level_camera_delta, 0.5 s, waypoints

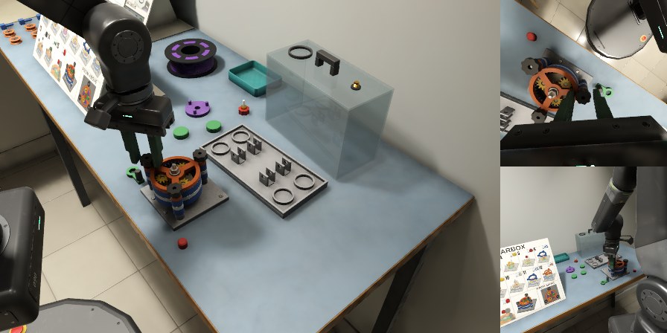R -189 481 546, 0 100 0, -97 0 24, 32. Base. Camera 567, -1 68 73, 100 1 0

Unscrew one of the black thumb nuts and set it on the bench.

R501500500500518500468 B500500500
